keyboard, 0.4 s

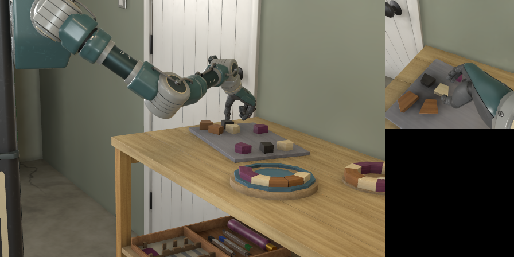R 151 494 2056, -18 92 35, 89 0 46, 41, tips 15 19 124, 24 75 126, 7 75 125, -10 40 66, -22 39 59. Base. Camera 565, 0 25 97, 100 -2 0

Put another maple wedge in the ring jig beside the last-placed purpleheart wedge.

> a2 f13 w4 x2 thumb 0 2 0 index 0 -2 1 middle 0 -2 0
